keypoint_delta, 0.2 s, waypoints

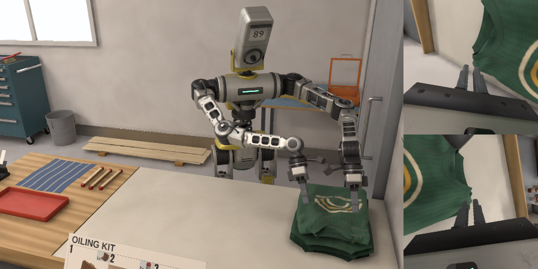R 350 755 1089, 12 81 -57, -33 -51 -80, 12. L 504 756 1027, -2 85 -53, 33 51 80, 12. Base. Camera 1729, -2 40 92, 100 4 0

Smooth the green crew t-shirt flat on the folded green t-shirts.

R498483509503503507503505506 L502486515494496493495494494 B499500500
